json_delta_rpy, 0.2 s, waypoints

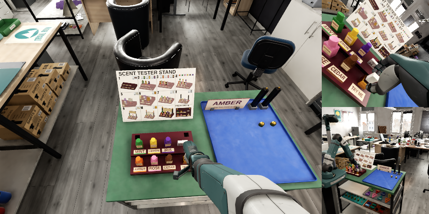R 76 479 96, 6 2 -100, -2 100 2, 36, tips 15 21 124, 21 72 125, 4 72 125. Base. Head 87 53. Camera -56 248 776, 3 60 -80, 100 -5 0

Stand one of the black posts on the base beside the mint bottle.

{"arm": {"position": {"x": 0.4, "y": -0.3, "z": 28.8}, "rotation": {"roll": 0.0, "pitch": 0.1, "yaw": 0.4}, "grip": 0.38, "thumb": {"thumb_x": -0.2, "thumb_y": -0.6, "thumb_z": 0.0}, "index": {"index_x": 0.0, "index_y": 0.2, "index_z": 0.0}, "middle": {"middle_x": 0.0, "middle_y": -0.6, "middle_z": 0.0}}}
